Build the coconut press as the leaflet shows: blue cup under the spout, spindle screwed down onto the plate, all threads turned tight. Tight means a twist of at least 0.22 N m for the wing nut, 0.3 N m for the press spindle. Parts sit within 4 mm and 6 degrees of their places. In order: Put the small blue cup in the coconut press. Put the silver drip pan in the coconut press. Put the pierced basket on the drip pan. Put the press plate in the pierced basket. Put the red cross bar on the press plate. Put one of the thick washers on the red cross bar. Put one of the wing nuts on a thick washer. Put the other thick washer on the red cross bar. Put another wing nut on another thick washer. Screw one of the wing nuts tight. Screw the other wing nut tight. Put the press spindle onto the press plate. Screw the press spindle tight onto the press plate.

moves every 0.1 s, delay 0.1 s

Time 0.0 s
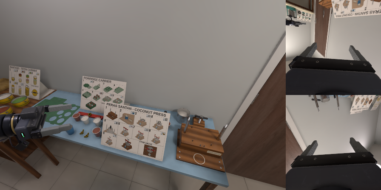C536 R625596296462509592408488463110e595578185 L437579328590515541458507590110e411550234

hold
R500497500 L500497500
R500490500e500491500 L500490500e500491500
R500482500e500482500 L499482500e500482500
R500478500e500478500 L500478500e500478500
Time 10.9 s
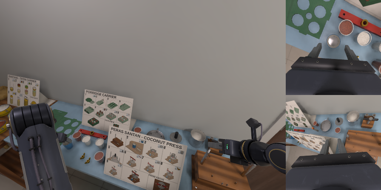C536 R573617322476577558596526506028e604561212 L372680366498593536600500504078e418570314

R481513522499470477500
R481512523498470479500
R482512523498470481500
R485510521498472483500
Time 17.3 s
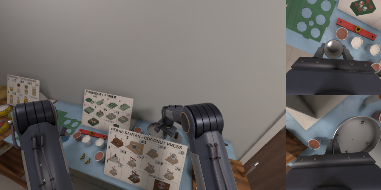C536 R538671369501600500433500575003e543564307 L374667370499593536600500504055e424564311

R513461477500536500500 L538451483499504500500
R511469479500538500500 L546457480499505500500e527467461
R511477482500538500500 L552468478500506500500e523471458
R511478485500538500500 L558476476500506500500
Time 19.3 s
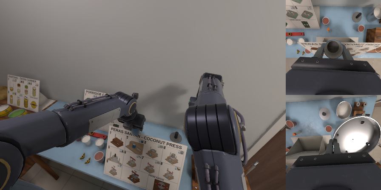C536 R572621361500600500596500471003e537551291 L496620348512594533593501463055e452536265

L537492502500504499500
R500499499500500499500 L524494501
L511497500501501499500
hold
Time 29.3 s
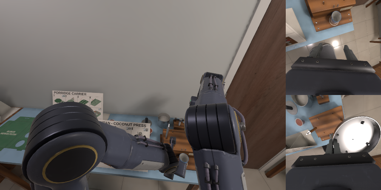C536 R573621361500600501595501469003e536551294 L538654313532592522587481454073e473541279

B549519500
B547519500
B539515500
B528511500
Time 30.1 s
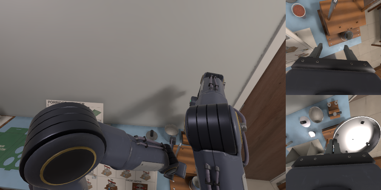C536 R573621360500600500595500469003e537550290 L538654312532592521587480454073e473540276

hold
hold
hold
L499499498
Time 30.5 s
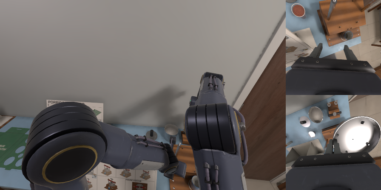C536 R573621361500600500595500469003e537551291 L538654313532592521587480455073e473540277

hold
hold
R494500493500502500500
R488504487500505500500
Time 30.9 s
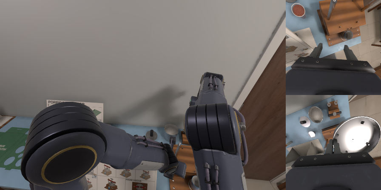C536 R573621361500600500595500469003e537551292 L538654313532592521587480455073e473540277

R482513480500507499500
R478524476500509499500
R479539477500509499500
R483552482499507500500e481509504
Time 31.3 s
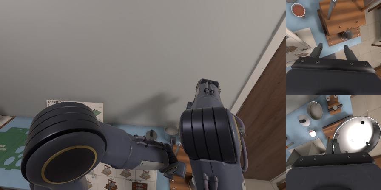C536 R567626355500600500592500462003e531549285 L538654313532592521587480455073e473540277

R488559487499505500500e485515515
R493560492e490517521
R497554495500501499500e495518523
R499546497e498517522
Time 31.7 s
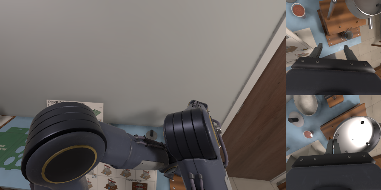C536 R560652348500600500588500453003e525554290 L538654313532592521587480455073e473540277

R499534498e500514518
R499521498e500509511
R499510498e500506506
R500501499e500502502
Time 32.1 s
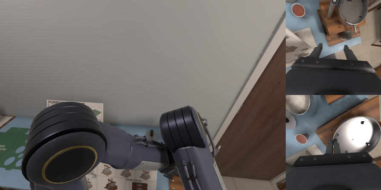C536 R560669347500600500588500453003e525560298 L538654313532592521587480455073e473540277

Re499501501
hold
R499500499500501500500
R499505499
R500510499
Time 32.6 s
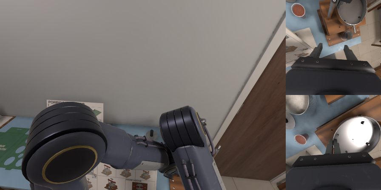C536 R560669347500600500588500453003e525560298 L538654313532592521587480455073e473540277

R500514500
R500515500
R499512499
R500507498
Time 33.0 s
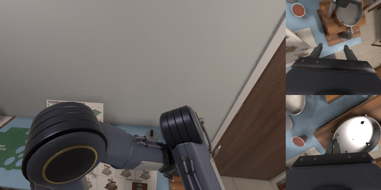C536 R560675348500600500588500452003e526563302 L538654313532592521587480455073e473540277

R499503499
hold
hold
hold
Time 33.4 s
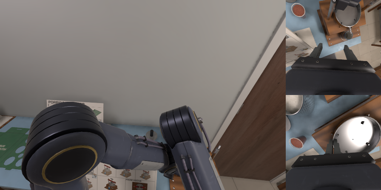C536 R560677348500600500588500452003e526564303 L538654313532592521587480455073e474540277

R500500499500501500519
hold
R500500499500500500500
hold
hold
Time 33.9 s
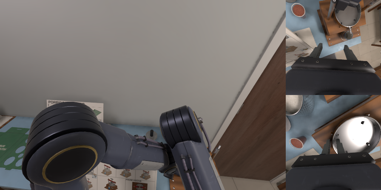C536 R560678347500600500587500451022e526564303 L538654313532592521587480455073e474540277

hold
R500494499
R500486499
R499481500e496493491
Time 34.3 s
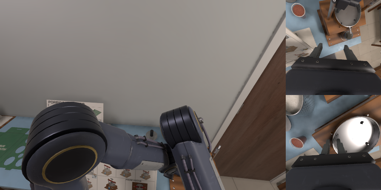C536 R560676347500600500587500451022e526564302 L538654313532592521587480455073e474540277

R498479503501498500500e496494491
R497479513504494500540
R495479527508488500540
R493480540511482499540
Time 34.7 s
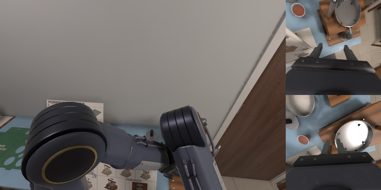C536 R560668350500600503589501455022e525560298 L538654313532592521587480455073e474540277

R491480551514478498540
R490486556516476497540e511503508
R490494555516477496540e511508513
R491507546514480496539e511512517
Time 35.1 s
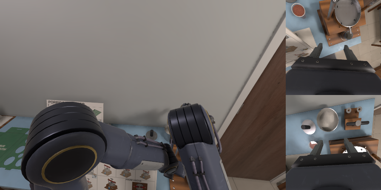C536 R556660374499597524599504489078e530559299 L538654313532592521587480455073e473540277

R494520532510486497500
R497526518506492498500
R499523506
R499516500
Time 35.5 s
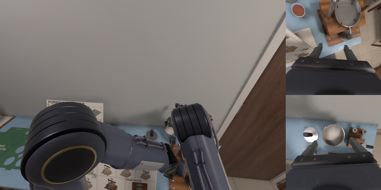C536 R553669386497594535600500508110e534565306 L538654312532592521587480455073e473540277

hold
hold
hold
R500505501
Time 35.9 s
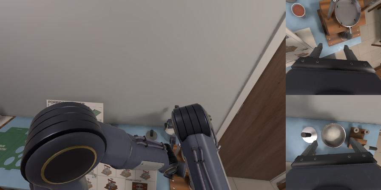C536 R553672386497593536600500508110e535566308 L538654312532592521587480455073e473540277

R500512504
R499520507501500499500
R499524508
R499524508500500500500
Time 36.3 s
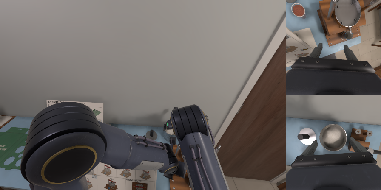C536 R553678389498593536600500508110e535570311 L538654313532592521587480455073e473540277

R499522508
R499516506
R499510503
R500504501
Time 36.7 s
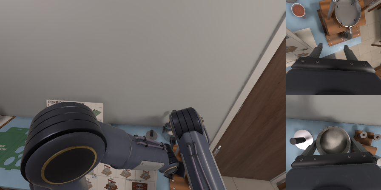C536 R553687392497593536600500508110e536577316 L538654312532592521587480455073e473540277

hold
hold
R499499499500500500480
hold
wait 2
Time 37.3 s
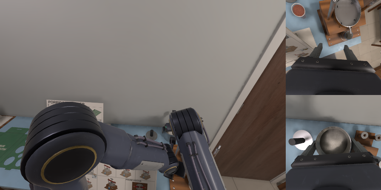C536 R553688392497593536600500508110e536578317 L538654312532592521587480455073e473540277

R500499499
hold
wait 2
R500490499 L496491499500500500475
R500479499 L491480500
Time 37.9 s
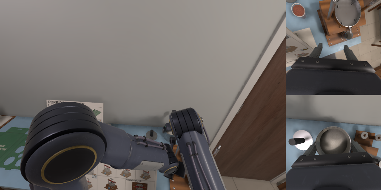C536 R553688392497593536600500508100e536578317 L538654312532592521587480455073e473540277

R499462499e493482487 L483467501500499500500
R500451496e492476482 L476458502500498500500
R504443489e496468475 L468451504500496500500
R508443478e501464470 L462451507499494501500
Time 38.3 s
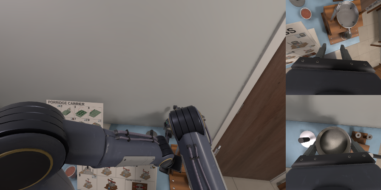C536 R553674391497593536600500508100e534571311 L532641313532592522588480456048e459537272

R514451465e507461464 L455455511499490502500
R519462454e512462461 L449462513499486502500
R523475446e517466460 L445473516499482502500
R525484442e521469459 L441481519499478502500
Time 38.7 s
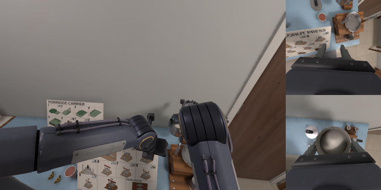C536 R558655381497593536600500508100e537554296 L516623317529593524592481466048e436537264

R526493440e525473460 L438491521500476501500
R524498441e526478462 L439499522500475501500
R522505446e527484469 L438503523500474501500
R519510456e525490478 L438505523500473501500
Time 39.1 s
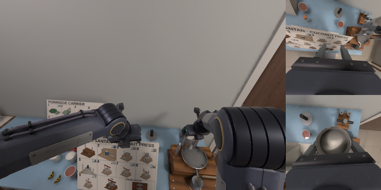C536 R568649357497593536600500507100e548542279 L491617326519593531598481497048e422541257

R512514472e519497492 L437506523499473501500
R505514487e511502503 L438505523499474501500
R502509495e505502505 L438505523498474501500
Re501501502 L439505522498474501500
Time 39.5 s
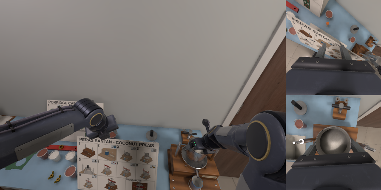C536 R575655341497593536600500508100e556540274 L460619337504594534590482540048e419543253

L439505522497473502500
L437506523496473502500
L437506523495473503500
L438507523495473504500
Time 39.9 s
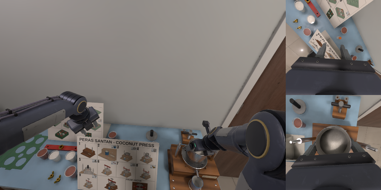C536 R575656341497593536600500508100e556540275 L437621346492595529571485569048e425540258

L440512521496474504500
L442519520497476505500
L444528518497479505500
L450537516498482505500
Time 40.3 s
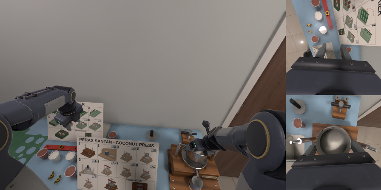C536 R575656340497593536600500508100e556540275 L408627356477596514536495593048e435540277

L455544513499486505500
L460550511500489504500
L465555508500491503500
L470557507500494502500
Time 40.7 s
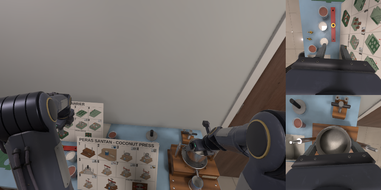C536 R575656340497593536600500508100e556540274 L388646362469595505514499599048e438550300

L474559505500496502500
L477561504500497502500
L482556503501499501500
L486549501
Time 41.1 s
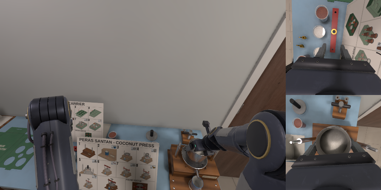C536 R575656340497593536600500508100e557540274 L377668364466594502507501600048e433565316

L491536500
L495524500
L498510500
hold
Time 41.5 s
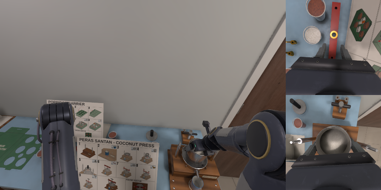C536 R575656340497593536600500508100e557540274 L371688365466594502506500600048e429577323

hold
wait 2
L501499499
R501499499 L502499499
hold
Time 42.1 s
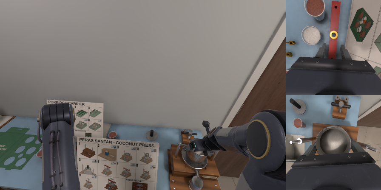C536 R575656340497593536600500508100e557540274 L371689365466594502507500600048e428577323

hold
hold
R500505499
R501512499
R501516499
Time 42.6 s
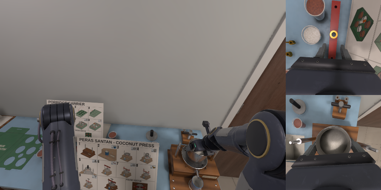C536 R575657341498593536600500508100e557541275 L371689365466594502507500600048e428577324

R501515499
R501512498
R500509498
hold
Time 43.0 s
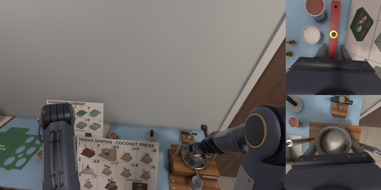C536 R575664341498593536600500508100e562543280 L371689365466594502507500600048e428577323

hold
R501499499
hold
R501500499500500500510
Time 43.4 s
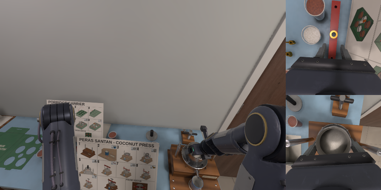C536 R575665340497593536600500508100e563544281 L371689365466594502507500600048e428577323

hold
hold
hold
hold
hold
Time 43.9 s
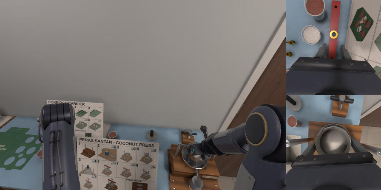C536 R575665341497593536600500508110e563544281 L371689365466594502507500600048e428577324

R500498498
R500491495 L501497499
R501481492 L501496499
R501470488 L500497498
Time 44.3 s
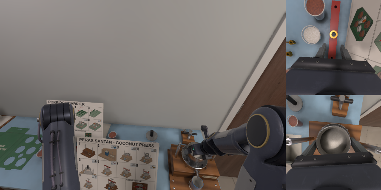C536 R575664340497593536600500508110e562543279 L371688365466594502507500600048e428577323

R501460487500500500460
R499453491500500500460e479488460
R497450499500500500460e477492465
R489457509500499500500
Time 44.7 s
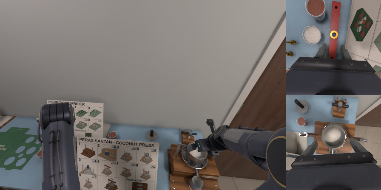C536 R575645336497593536600500508102e555537264 L371688365466594502507500600048e428577323

R479469519500498500460
R469488530500497500466
R461506538500496500500
R459521540500496500500e471515542
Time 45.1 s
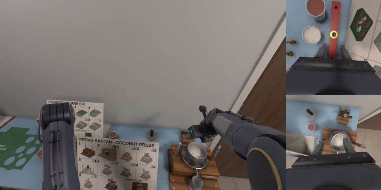C536 R567635344496593536599500511063e546537261 L371688366466594502507500600048e429577324

R459528539500496500500
R458532538501496500500
R459533538501497501500
R459535538501497501500
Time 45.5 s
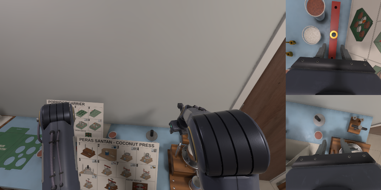C536 R546648363495593535599499517046e534545279 L371688365466594502507500600048e429576323

R461535538501496500500
R461536537501496500500
R462538536501496501500e478541535
R469537530501497501500
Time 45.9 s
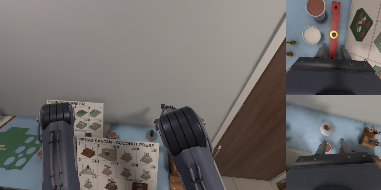C536 R531661378493594535598499521046e524559296 L371688365466594502507500600048e429576323

R475536523501498501500
R484530515501498501500
R494521507
R499510502
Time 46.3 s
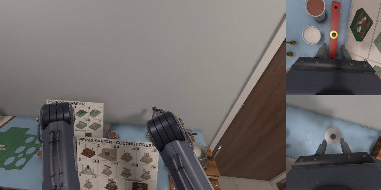C536 R520677388491593535597500525046e519573306 L372688365466594502507500600048e429576323

hold
hold
hold
R500506501 L499505499
R500514503 L496513499
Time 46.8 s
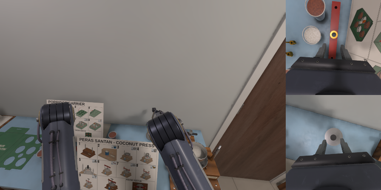C536 R519679389491593535597500525046e519575307 L372688365466594502507500600048e429576323

R499521506 L494519500
R499523508 L493521500
R499518506 L494517499
R500512504 L496511498
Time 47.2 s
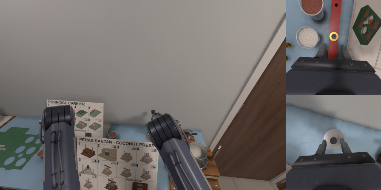C536 R519686391491593535597500525046e519581312 L369694365466594502507500600048e426582326

R500505501 L499505499
hold
R501499499
R501499499500500500466 L501498499500499500475
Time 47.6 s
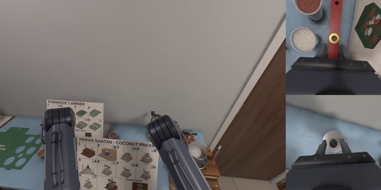C536 R518691393491593535597500525046e519584313 L368699365466594502507500600048e425585326

hold
hold
hold
hold
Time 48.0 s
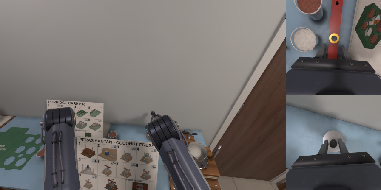C536 R518691393491593535597500525027e519584313 L368699365466594502506500600048e425585326

hold
hold
hold
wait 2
R501489499 L500490499
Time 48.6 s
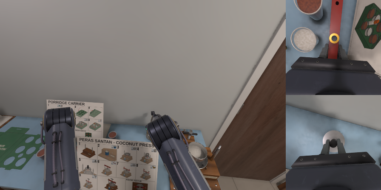C536 R518691393491593535597500525023e519584313 L368699365466594502506500600032e425585326

R501477499 L500479499
R501461498e495482487 L495462500
R503449496 L492449500500501501500
R509440491500501500500 L488439500500502501500
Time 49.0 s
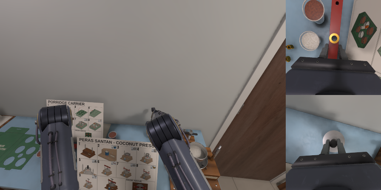C536 R519679392491593535597500525023e518579310 L366688365467594502506500600032e425580323

R516439485500502500500 L488436500501503501500
R524441477500502500500 L490433500501506501500
R531447471500503500500e512463468 L496434499500509501500
R537452466500503500500e514465466 L505433497500513501500
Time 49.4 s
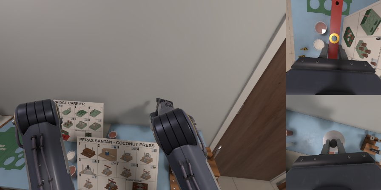C536 R527654385492593535597500523023e522563298 L362661365467594505513500599032e425566313

R539459463500503500500 L514437496500518501500
R542463461500504500500 L526443495500525501500
R544465460500504500500 L538451493500530501500
R545467459500504499500 L548462491500534501500
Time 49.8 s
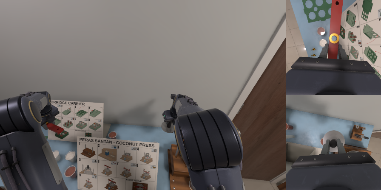C536 R543637369493593536598500517023e530548282 L370636364470594515544500590032e427552297

R545469458500504499500e523480462 L553473492500536500500
R545474458500504500500e524484462 L555481493500536500500
R546482458500504500500e526487464 L556484494501536500500
R542499462499504500500 L557484494501537500500
